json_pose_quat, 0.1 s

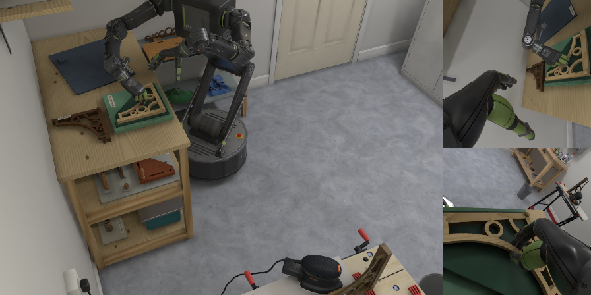R 534 -51 59, -1 2 -100, -16 99 2, 6, tips 15 37 123, 23 58 125, 5 58 125, -10 41 59, -20 39 54. L 612 196 361, 40 -13 -91, -1 99 -14, 96, tips 15 12 123, 21 -106 124, 4 -106 125, -13 -107 122, -28 -104 102. Base. Camera 1728 1132 1370, -61 -36 -71, -52 86 0
{"right": {"position": [0.534, -0.051, 0.059], "rotation": [0.002, 0.082, -0.997, -0.010], "gripper": 0.006, "thumb": [0.015, 0.037, 0.123], "index": [0.023, 0.058, 0.125], "middle": [0.005, 0.058, 0.125], "ring": [-0.010, 0.041, 0.059], "little": [-0.020, 0.039, 0.054]}, "left": {"position": [0.612, 0.196, 0.361], "rotation": [0.204, -0.019, 0.976, -0.069], "gripper": 0.096, "thumb": [0.015, 0.012, 0.123], "index": [0.021, -0.106, 0.124], "middle": [0.004, -0.106, 0.125], "ring": [-0.013, -0.107, 0.122], "little": [-0.028, -0.104, 0.102]}, "base": [0.000, 0.000, 0.000]}

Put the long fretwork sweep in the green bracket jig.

{"right": {"position": [0.534, -0.052, 0.055], "rotation": [0.002, 0.083, -0.997, -0.012], "gripper": 0.000, "thumb": [0.017, 0.056, 0.116], "index": [0.022, 0.048, 0.121], "middle": [0.005, 0.049, 0.120], "little": [-0.020, 0.038, 0.055]}}
